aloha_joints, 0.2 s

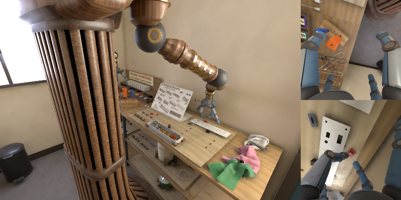R joints 36 63 -96 55 69 -73 61, 790 -328 65, -3 -4 -100, 80 -60 0, 26, tips 0 -23 179, 146 0 157, 0 23 179, -146 0 157. L joints 94 70 -93 115 70 -95 69, 498 554 291, 0 0 -100, -67 -75 0, 195, tips 0 110 179, 110 0 179, 0 -110 179, -110 0 179. Torso joints 509. Camera -393 -626 677, 72 58 -37, 63 -78 0
[1.639, 1.217, -1.628, 2.008, 1.223, -1.664, 1.202, 1.00, 0.000, 0.110, 0.179, 0.110, 0.000, 0.179, 0.000, -0.110, 0.179, -0.110, 0.000, 0.179, 0.623, 1.102, -1.674, 0.960, 1.198, -1.270, 1.069, 0.13, 0.000, -0.023, 0.179, 0.146, 0.000, 0.157, 0.000, 0.023, 0.179, -0.146, 0.000, 0.157, 0.509]

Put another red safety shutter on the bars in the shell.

[1.639, 1.217, -1.628, 2.008, 1.223, -1.664, 1.202, 1.00, 0.000, 0.110, 0.179, 0.110, 0.000, 0.179, 0.000, -0.110, 0.179, -0.110, 0.000, 0.179, 0.605, 1.088, -1.673, 0.928, 1.193, -1.254, 1.034, 0.13, 0.000, -0.023, 0.179, 0.145, 0.000, 0.157, 0.000, 0.023, 0.179, -0.145, 0.000, 0.158, 0.509]
